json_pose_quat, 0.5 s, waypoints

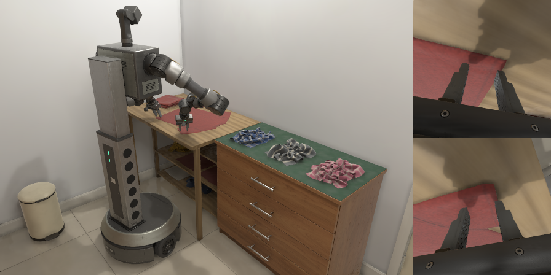R 331 -141 812, 25 34 -91, -81 59 -1, 38. L 412 201 812, 43 0 -90, -2 100 -1, 38. Base. Camera -1124 -1576 1670, 69 59 -41, 64 -77 -2
{"right": {"position": [0.331, -0.141, 0.812], "rotation": [0.193, -0.441, 0.871, 0.095], "gripper": 0.038}, "left": {"position": [0.412, 0.201, 0.812], "rotation": [0.219, -0.009, 0.976, -0.001], "gripper": 0.038}, "base": [0.000, 0.000, 0.000]}

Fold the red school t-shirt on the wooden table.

{"right": {"position": [0.332, -0.142, 0.810], "rotation": [0.194, -0.444, 0.870, 0.096]}, "left": {"position": [0.412, 0.201, 0.810], "rotation": [0.215, 0.001, 0.977, 0.001]}, "base": [0.000, 0.000, -0.001]}
